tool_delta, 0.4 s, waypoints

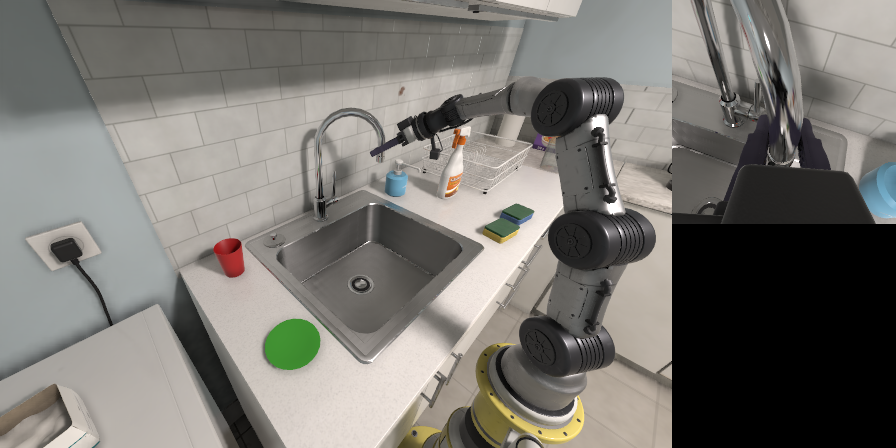R 124 279 796, -69 57 44, 54 0 84, 23. Camera 685, 0 57 82, 100 0 0

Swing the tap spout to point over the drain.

R487447481488500508496
